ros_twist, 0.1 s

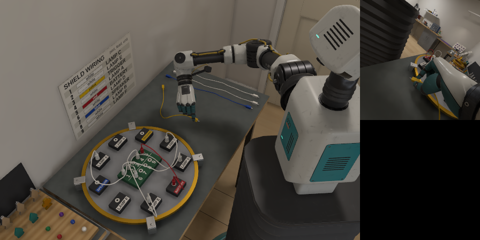R 278 -418 123, -14 31 -94, 10 95 30, 1, tips 18 34 124, 16 56 126, 6 45 62, -10 43 56, -22 42 51. Base. Camera 394 565 1142, -4 -69 -72, -100 6 0

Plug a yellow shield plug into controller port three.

twist: {linear: {x: 0.006, y: 0.007, z: 0.001}, angular: {x: 0.00, y: 0.00, z: 0.00}}
gripper: {position: 0.000}
thumb: {thumb_x: 0.000, thumb_y: 0.000, thumb_z: 0.000}
index: {index_x: 0.000, index_y: 0.000, index_z: 0.000}
middle: {middle_x: 0.000, middle_y: 0.000, middle_z: 0.000}
ring: {ring_x: 0.000, ring_y: 0.000, ring_z: 0.000}
little: {little_x: 0.000, little_y: 0.000, little_z: 0.000}
cmd_vel: {linear: {x: -0.019, y: -0.019}, angular: {z: 0.09}}
